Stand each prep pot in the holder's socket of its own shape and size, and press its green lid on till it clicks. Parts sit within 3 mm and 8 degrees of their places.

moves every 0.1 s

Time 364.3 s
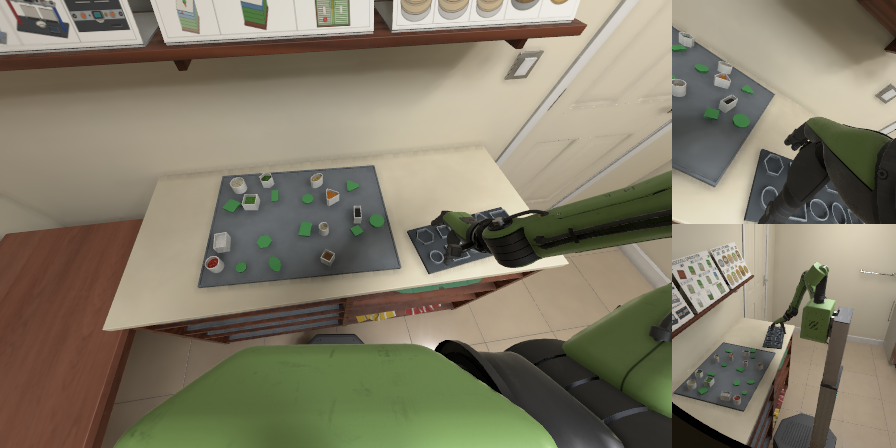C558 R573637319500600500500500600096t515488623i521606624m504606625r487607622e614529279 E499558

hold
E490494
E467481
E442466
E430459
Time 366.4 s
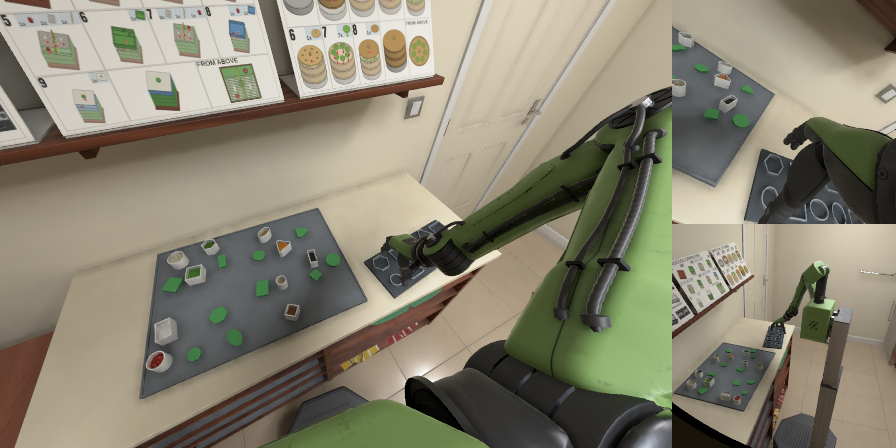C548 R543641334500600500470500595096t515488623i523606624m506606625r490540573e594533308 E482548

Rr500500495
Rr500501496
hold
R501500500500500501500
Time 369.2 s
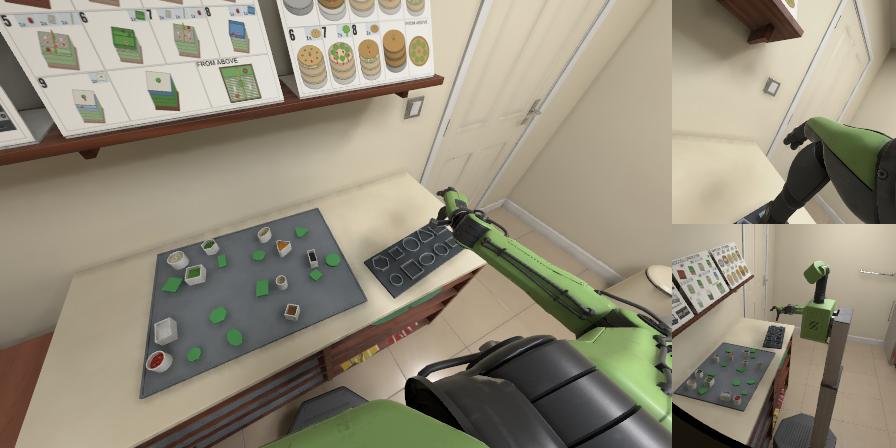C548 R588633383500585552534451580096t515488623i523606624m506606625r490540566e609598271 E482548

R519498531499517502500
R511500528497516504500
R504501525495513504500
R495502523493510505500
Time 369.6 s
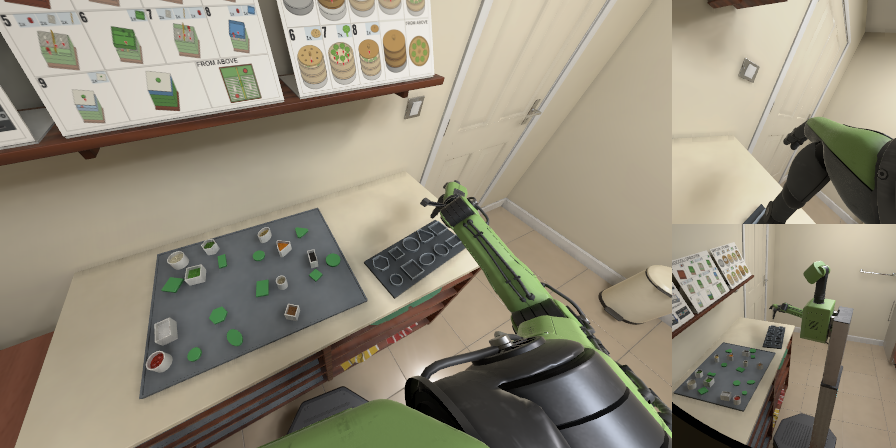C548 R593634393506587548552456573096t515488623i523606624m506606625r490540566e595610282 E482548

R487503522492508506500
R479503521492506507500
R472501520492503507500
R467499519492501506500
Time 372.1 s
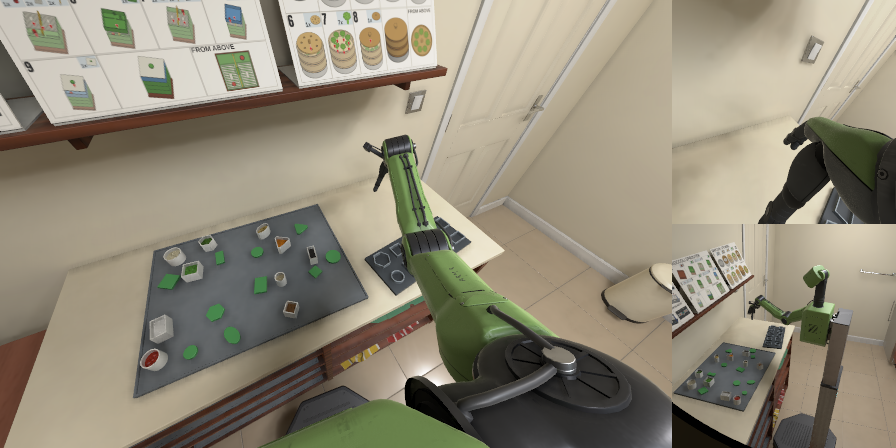C548 R545627415482598512553500585096t515488623i523606624m506606625r490540566e549602318 E482548

R500522500e500520500
R500519500e500520501
R500519500e500521501
R500521500e500521500
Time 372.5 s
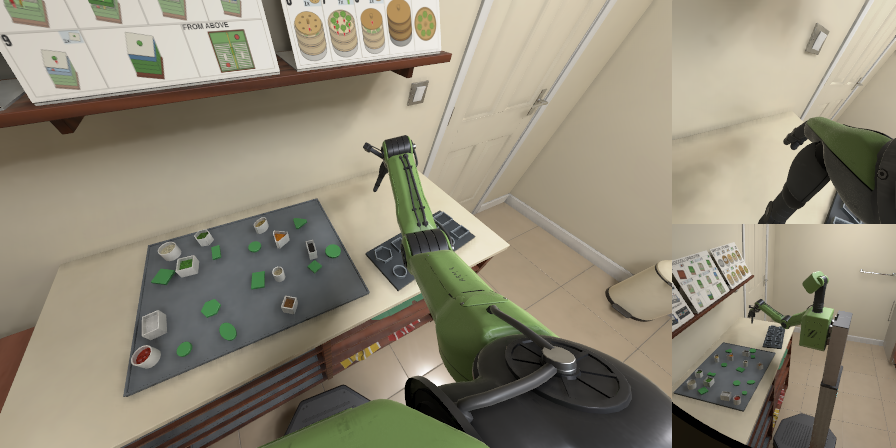C548 R545627415482598512553500585096t515488623i523606624m506606625r490540566e549601318 E482548

R500522500e500521500
R500521500e500521500
R499520499e500521501
R499520500e500521500
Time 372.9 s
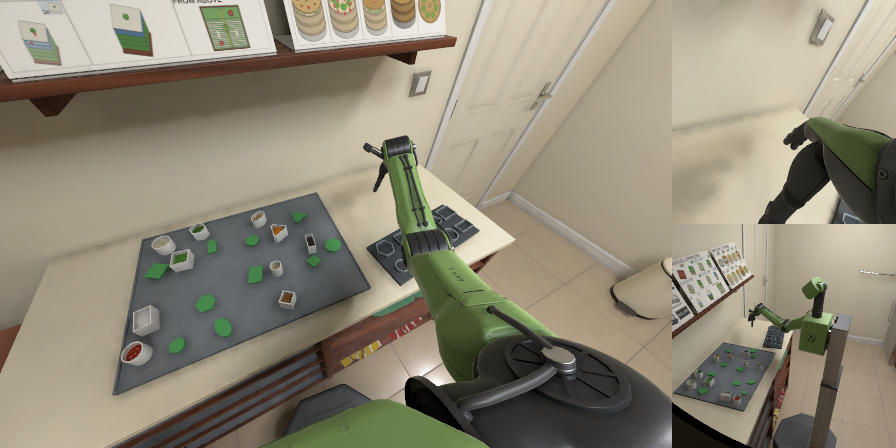C548 R544628415482598512553500585096t515488623i523606624m506606625r490540566e549601318 E482548

R500521500e500521501
R500522500e500521500
R500520500e500520500
R500515500e500518501
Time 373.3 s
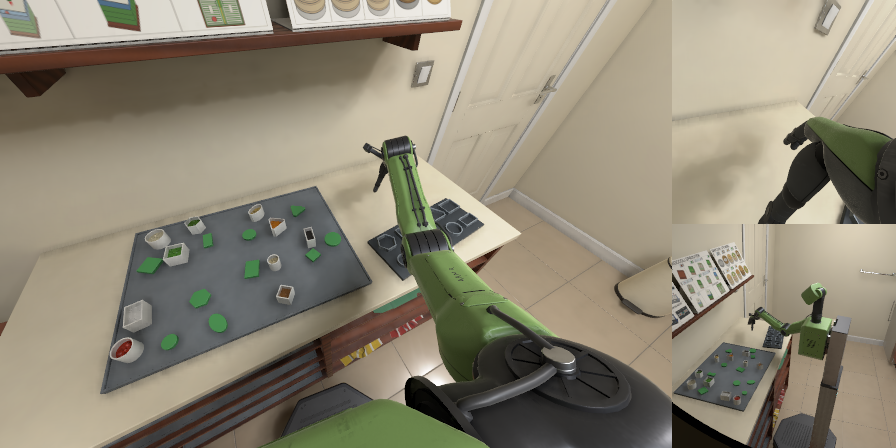C548 R545628415482598512553500585096t515488623i523606624m506606625r490540566e549602318 E482548

R500508500e500513502
hold
R499500500500500500500
hold
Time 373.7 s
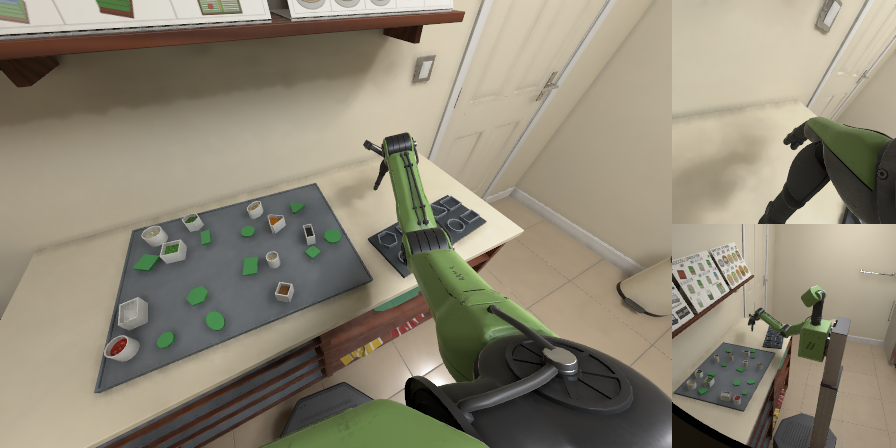C548 R544626415482598512553500585096t515488623i523606624m506606625r490540566e549601318 E482548

hold
hold
B500500503
B500500511
B500500522
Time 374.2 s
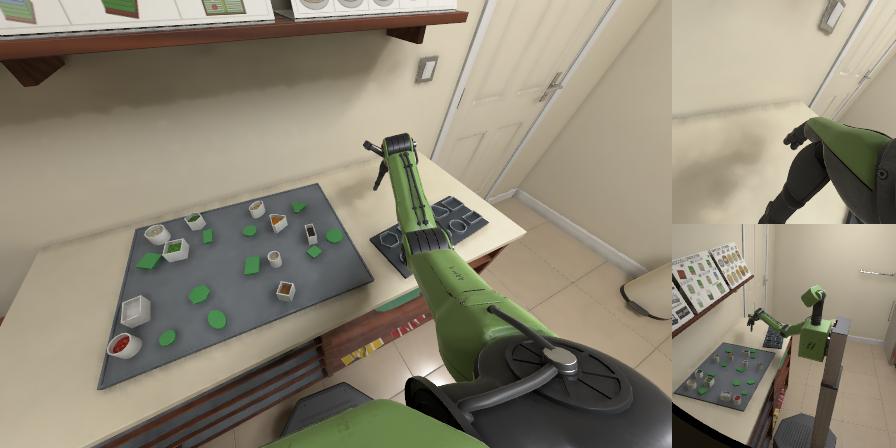C548 R544626415482598512553500585096t515488623i523606624m506606625r490540566e550601318 E482548

B500500534
R498500500 B500500545
B500500555
B500500563
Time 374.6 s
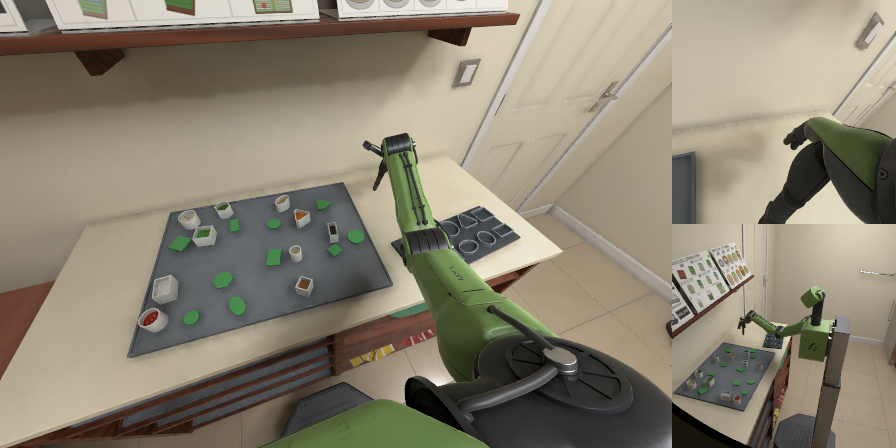C548 R544626415482598512553500585096t515488623i523606624m506606625r490540566e549601318 E482548

R499499500 B500500570
B500500575
R499500500500500500500 B500500580
B500500583
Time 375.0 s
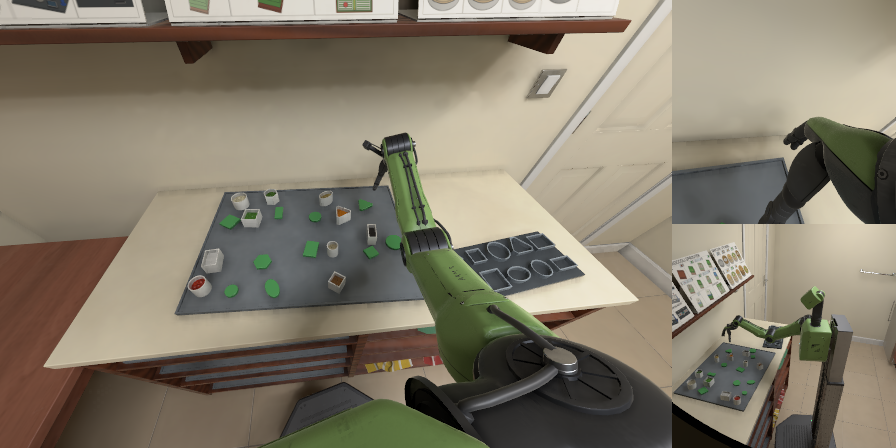C548 R544626415482598511553500585096t515488623i523606624m506606625r490540566e552601317 E482548

B500500585
B500500584
B500500582
B500500578
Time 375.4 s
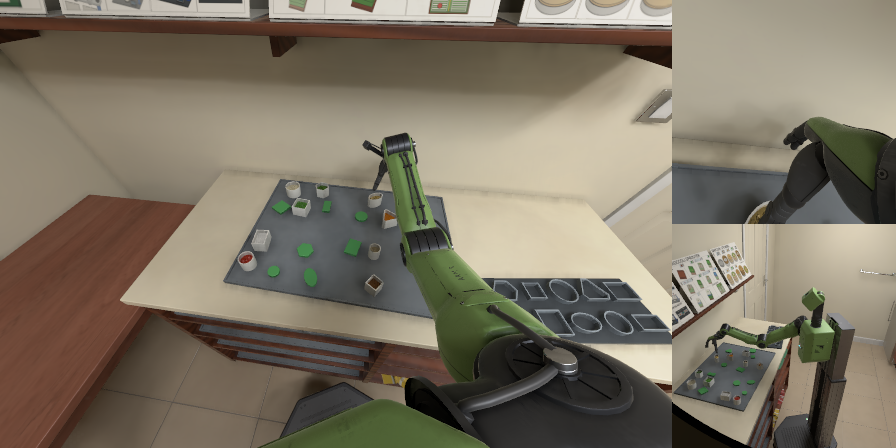C548 R544626415482598511553500585096t515488623i523606624m506606625r490540566e552601317 E482548

B500500572
B500500565
B500500557
B500500549
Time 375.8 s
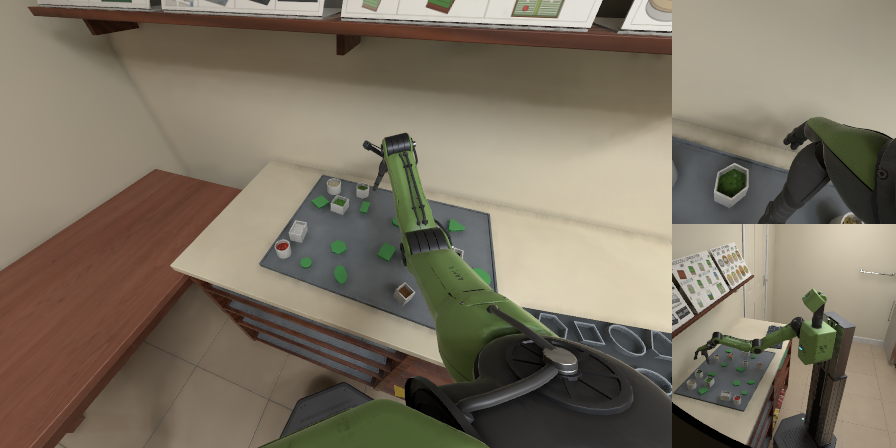C548 R544626415482598511553500585096t515488623i523606624m506606625r490540566e551601317 E482548

B500500539
R501499500 B500500528
B500500515
R502500499
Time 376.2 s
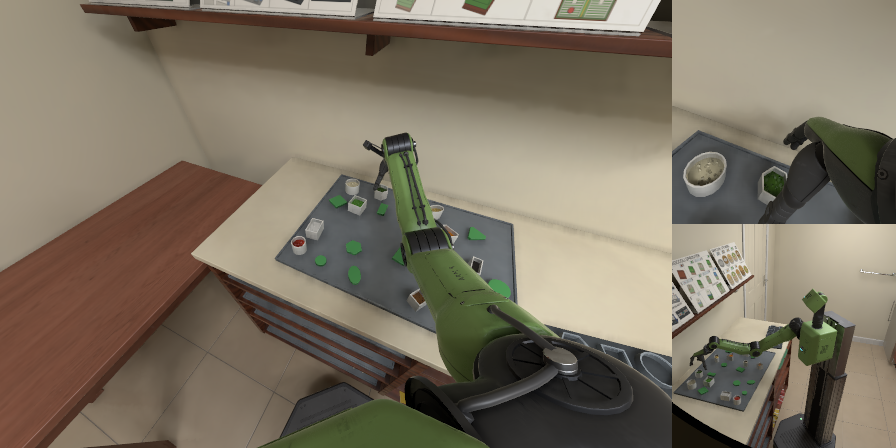C548 R544626415482598512553500585096t515488623i523606624m506606625r490540566e549601318 E482548

hold
R500500500500500500500
hold
hold
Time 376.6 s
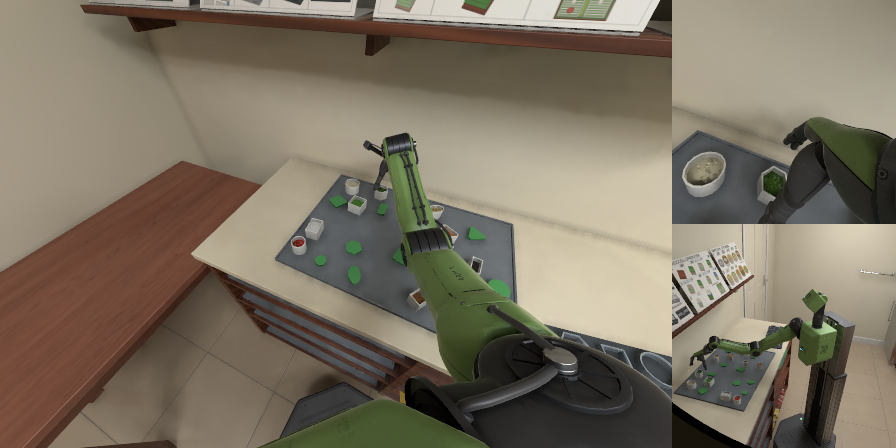C548 R544626415482598512553500585096t515488623i523606624m506606625r490540566e549601318 E482548

hold
R501503500500501500500t500502501i500496501m500498500
R501506501500501501500t500510501i500486501m500489500
R501508501501502501500t500511501i500486501m500488500
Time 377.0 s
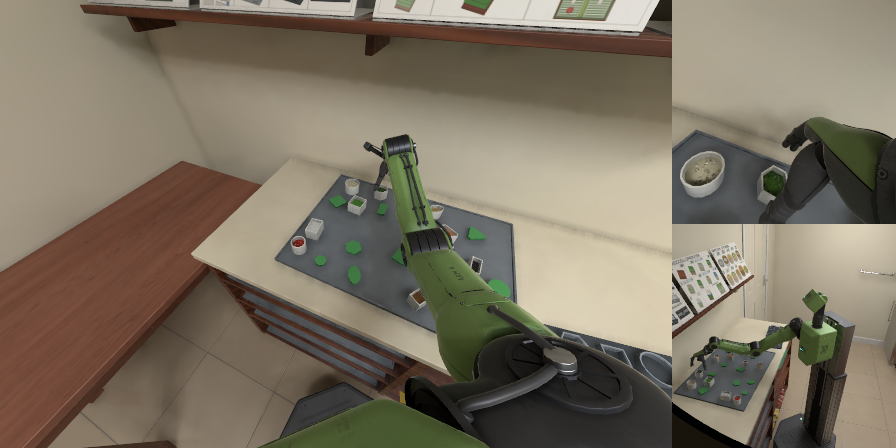C548 R545627416481598512554500584088t515494624i523595626m506599625r490540566e549601318 E482548

R501508501501502501500t500514501i501489500m500488500
R502508500501502501500t500510500i501496500m500490500
R502507501501502501500t500505500i500496500m500495500
R501507501t500501500i499500500m501500500
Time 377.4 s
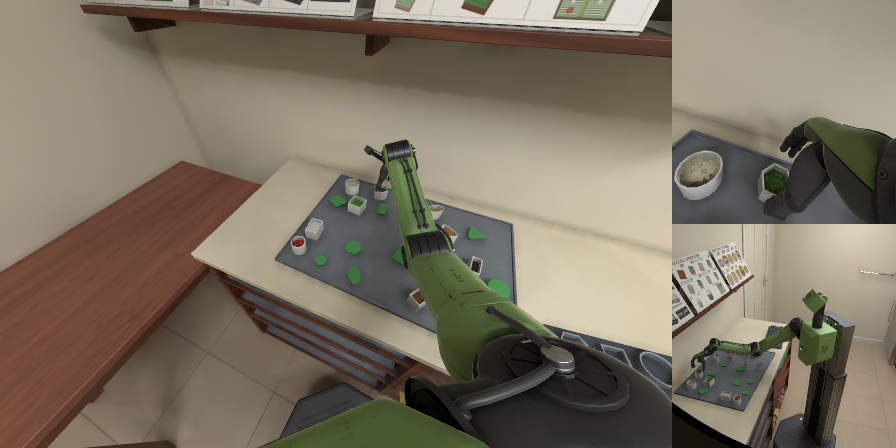C548 R545630416480597514556500583068t515505624i524588626m506589625r490540566e550603317 E482548

R501507501500501501500t500507500i500496500m500497500r500500499
R501507501500501501500t500502500i500499500m500498500r500500499
R500507500t500507500i500497500m500496500
R500505500t500498500i500501500m500499500r500500501
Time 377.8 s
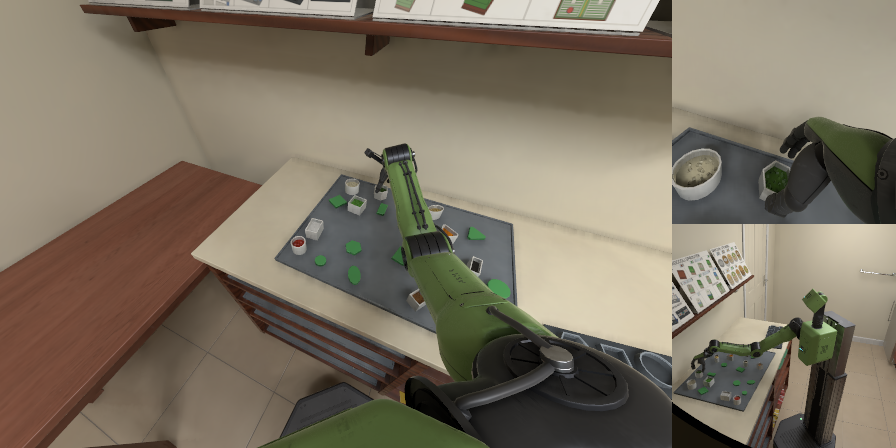C548 R545634416479597514557500582061t515510625i523586626m506586625r490540565e550603317 E482548

hold
Ri500501500m500501500
hold
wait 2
R500507500t500504500i500496500m500495500
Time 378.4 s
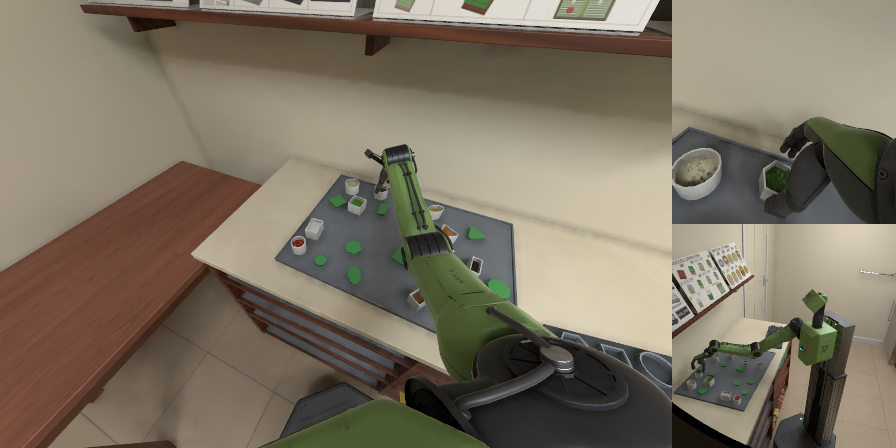C548 R546634416479597514557500582065t515507625i524587626m506587625r490540566e550603317 E482548

R500514500
R499516500t500504500i500496500m500495500
R500510500t500504500i500496500m500495500
R500504500t500504500i500495500m500495500
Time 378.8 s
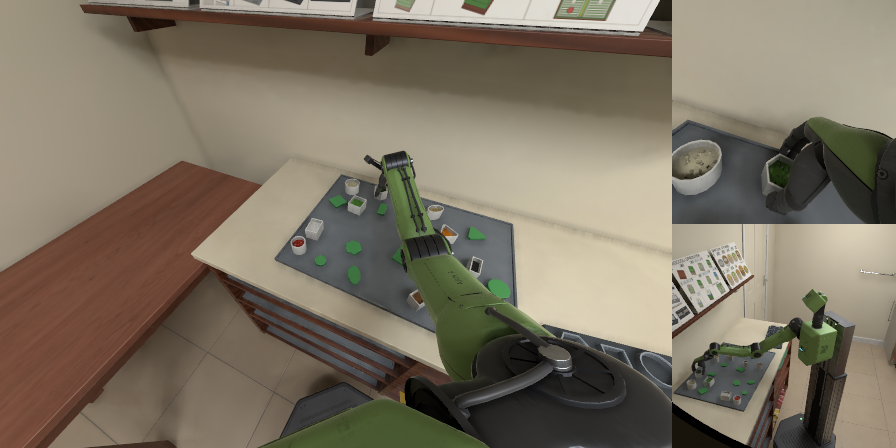C548 R546639416479597514557501582053t515512625i524581626m506580625r490540566e549604316 E482548

Rt500504500i500495500m500495500
R500500500t500504500i500495500m500495500
Rt500504500i500494500m500495500
Rt500504500i500494500m500495500
